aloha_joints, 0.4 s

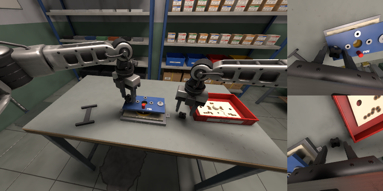R joints 102 45 -108 107 -84 79 -99, 430 -184 50, 0 0 -100, -37 -93 0, 52. L joints 98 26 -93 92 -83 90 -149, 462 81 102, 0 0 -100, -57 -82 0, 52. Torso joints 367. Base. Head 1 40. Camera 125 2 399, 76 2 -64, 2 -100 0
[1.702, 0.453, -1.615, 1.599, -1.457, 1.579, -2.602, 0.47, 1.781, 0.786, -1.877, 1.861, -1.472, 1.377, -1.719, 0.48, 0.367, 0.000, 0.000, 0.000, 0.023, 0.700]

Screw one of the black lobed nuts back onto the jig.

[1.735, 0.448, -1.657, 1.597, -1.428, 1.555, -1.780, 0.47, 1.782, 0.786, -1.877, 1.861, -1.471, 1.378, -1.720, 0.48, 0.366, 0.000, 0.000, 0.000, 0.023, 0.700]
